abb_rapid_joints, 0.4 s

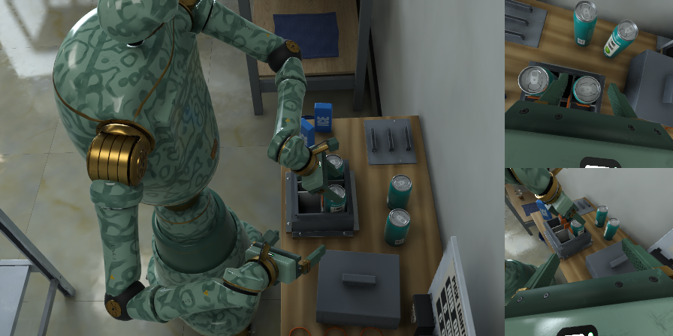R joints -2 38 17 120 -118 92 -92, 397 -269 272, 42 76 -50, 91 -33 26, 110. L joints 62 3 -88 91 60 -114 131, 468 -40 162, 58 8 -81, 13 -99 0, 70. Torso joints 445. Base. Camera 500 -828 1397, -17 55 -82, 98 16 -10
T_ROB_R: MoveAbsJ [-2.5,37.5,16.5,119.6,-117.9,92.2,-92.3], vmax, fine, tool0;
T_ROB_R: g_MoveTo 110.0;
T_ROB_L: MoveAbsJ [61.6,3.4,-87.9,91.1,60.4,-113.9,130.9], vmax, fine, tool0;
T_ROB_L: g_MoveTo 70.1;
Set_torso [444.6];
Set_base [0.0,0.0,0.0];

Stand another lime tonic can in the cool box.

T_ROB_R: MoveAbsJ [-2.5,37.5,16.6,119.6,-117.9,92.2,-92.4], vmax, fine, tool0;
T_ROB_L: MoveAbsJ [66.2,10.2,-86.4,82.4,55.6,-89.6,103.4], vmax, fine, tool0;
T_ROB_L: g_MoveTo 84.1;
Set_base [0.0,-0.1,0.0];
